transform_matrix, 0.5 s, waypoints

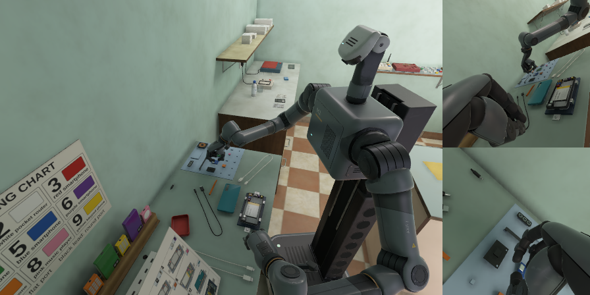R 522 -279 875, -12 2 -99, 94 -33 -12, 4, tips 17 31 108, 25 61 109, 6 44 74, -13 40 67. L 408 283 981, 8 -43 -90, -34 84 -43, 0, tips 16 -41 123, 24 -52 125, 6 -51 124, -13 -52 121. Base. Camera 530 687 1687, -3 -80 -60, -100 6 -3
right matrix: 0.326 0.937 -0.123 0.522 0.945 -0.326 0.019 -0.279 -0.022 -0.123 -0.992 0.875; gripper: 0.004; thumb: 0.017 0.031 0.108; index: 0.025 0.061 0.109; middle: 0.006 0.044 0.074; ring: -0.013 0.040 0.067
left matrix: -0.938 -0.339 0.076 0.408 -0.338 0.838 -0.429 0.283 0.081 -0.428 -0.900 0.981; gripper: 0.000; thumb: 0.016 -0.041 0.123; index: 0.024 -0.052 0.125; middle: 0.006 -0.051 0.124; ring: -0.013 -0.052 0.121
base: 0.000 0.000 0.000

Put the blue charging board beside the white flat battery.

right matrix: 0.497 0.858 -0.132 0.542 0.867 -0.495 0.049 -0.322 -0.023 -0.139 -0.990 0.855; thumb: 0.018 0.031 0.107
left matrix: -0.938 -0.339 0.076 0.408 -0.338 0.838 -0.429 0.284 0.081 -0.428 -0.900 0.981; thumb: 0.017 -0.044 0.123; index: 0.024 -0.050 0.125; middle: 0.006 -0.050 0.124
